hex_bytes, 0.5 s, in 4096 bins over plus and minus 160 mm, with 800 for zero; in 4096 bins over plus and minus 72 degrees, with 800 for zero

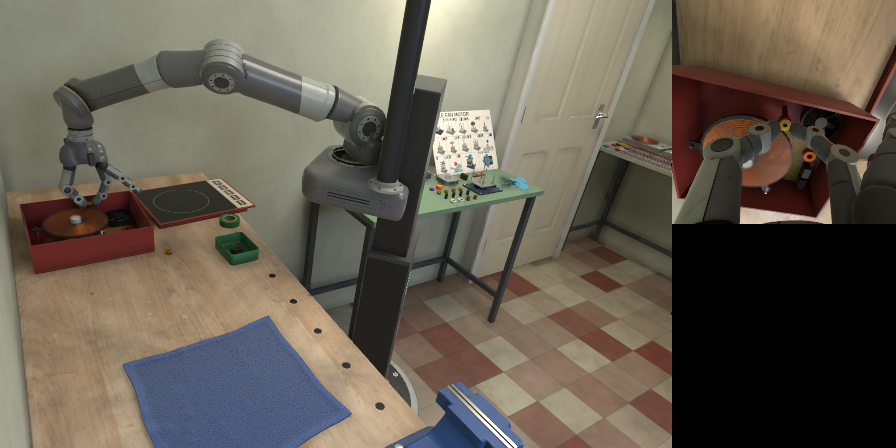R -610 649 1252, 0 100 -1, 72 0 70, 11, tips 0 -17 175, 30 127 155, 0 18 177, -30 126 155. Base. Camera 1615, 5 46 89, 99 -12 0

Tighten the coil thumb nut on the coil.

7FE7FF8028067FAE74FFF800800800800800800800800800800800800800800800
